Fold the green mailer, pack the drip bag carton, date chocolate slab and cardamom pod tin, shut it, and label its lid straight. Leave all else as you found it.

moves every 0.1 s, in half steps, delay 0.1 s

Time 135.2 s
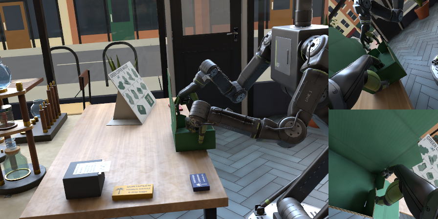C517 R516615612498600500400498504068t515505624i524587625m507588625r490540566l479539559e583608660 L524624551499596529505529404025t515474625i524433625m506433625r490461568l478461559e592601497

R502494501t500501500
hold
Lr500499500
hold
Lr500500499
L500500503501500498500r500500499
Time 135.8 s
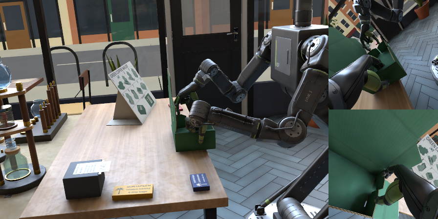C517 R516614612498600500400498504067t515506625i524587625m507588625r490540566l479539559e583608660 L524624551499596529505529404026t515474625i524433625m506432626r490460567l478461559e592602497

L500500503513500500500
L500502503522500502500r500499499
L502508501517500501500
L502514501
L503518500501500498500
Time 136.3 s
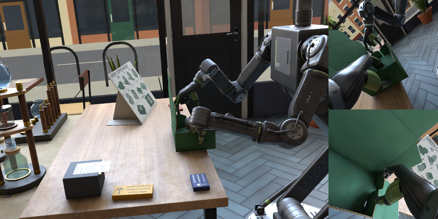C517 R516614612498600500400498504067t515506624i524587625m507588625r490540566l479539559e583608660 L524624551498592539504539408026t515474625i524433625m506432626r490459566l478461559e593603498

L503524500
L503528500
L503530500
Lr500502502
Lr500503502
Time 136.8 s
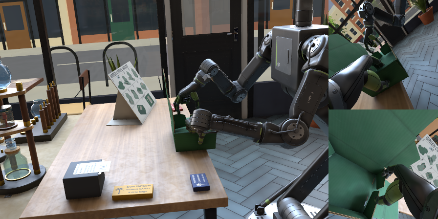C517 R517614612498600500400498504067t515506624i524587625m507588625r490540566l479539559e583608660 L524624552496591541503541409026t515474625i524432626m506432626r490458564l478461559e594604499

hold
hold
L504530498
R498498499 Li499501500r500503502
R498494499
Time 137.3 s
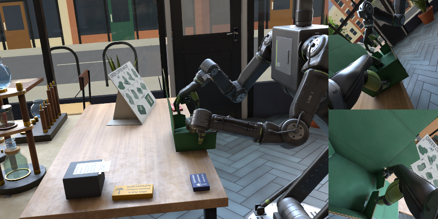C517 R517614612498600500400498504067t515506624i524587625m507588625r490540566l479539559e583608660 L524624552495591541503541409026t515474625i524432626m506432626r490459564l478461559e594604499

R498492503500496500500 Lr500503503
R498496509500492500500
R498498509500492500500 Lr501503504
L504530498i500501499
R497500500500498500500
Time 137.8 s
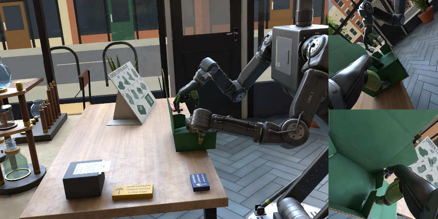C517 R517613613498600500400498500067t515506624i524587625m507588625r490540566l479539559e583608662 L524624552495591541503541409026t515474625i523433626m506432626r490461565l478461559e594604499

hold
Li501501500
hold
Lr500501504
R496502499
R494504498
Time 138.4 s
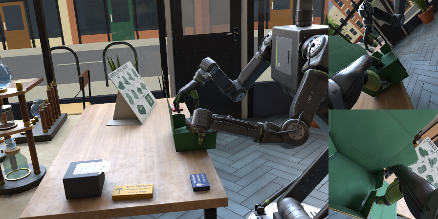C517 R516613613498600500400498499067t515506624i524587625m507588625r490540566l479539559e583608662 L524624552495591541503541409026t515474625i524433625m506432626r490461565l478461559e594604499

R496502499
Lr500501504
Li499501500
hold
R497500498500496497500
R498500496500490497500
R498504496500490497500
